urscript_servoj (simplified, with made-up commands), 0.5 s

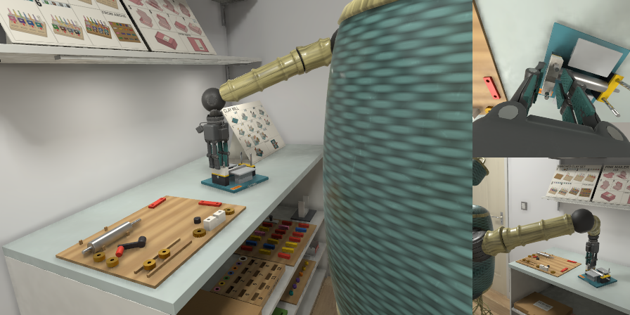R joints 112 34 56 90 -70 -70 42, 831 -177 98, 0 1 -100, 9 -100 -1, 30. Torso joints 620. Base. Camera -102 480 395, 76 -60 -24, -63 -77 -7
servoj([1.9608, 0.5906, 0.9792, 1.5630, -1.2207, -1.2232, 0.7245])
rq_move(186)
set_torso([0.620])
set_base([0.000, 0.000, 0.0000])

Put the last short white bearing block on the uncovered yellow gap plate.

servoj([2.0041, 0.5948, 1.0175, 1.6622, -1.2230, -1.2611, 0.5515])
set_torso([0.621])
set_base([0.000, 0.000, -0.0001])
